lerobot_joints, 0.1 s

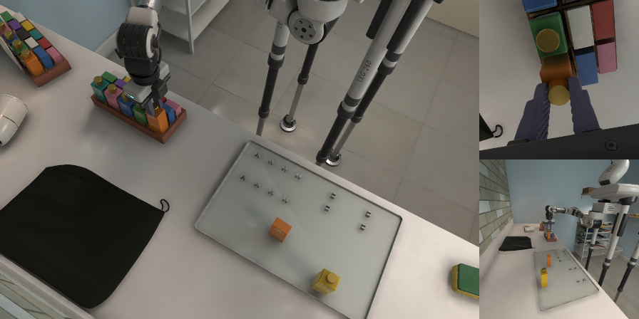R joints 79 100 -82 113 -78 93 -66, 653 -161 129, -1 0 -100, -98 -20 1, 21. Torso joints 632. Base. Camera 940 339 901, -37 -28 -89, -67 74 5
{"j1.pos": 79.0, "j2.pos": 99.5, "j3.pos": -82.4, "j4.pos": 113.5, "j5.pos": -78.0, "j6.pos": 93.3, "j7.pos": -66.2, "grip.pos": 19, "t1.pos": 631.6, "forward.pos": 0.0, "left.pos": 0.0, "turn_left.pos": 0.0}

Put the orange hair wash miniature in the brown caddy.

{"j1.pos": 79.1, "j2.pos": 98.4, "j3.pos": -84.1, "j4.pos": 114.1, "j5.pos": -79.7, "j6.pos": 92.1, "j7.pos": -66.0, "grip.pos": 0, "t1.pos": 631.7, "forward.pos": 0.0, "left.pos": -0.2, "turn_left.pos": 0.0}
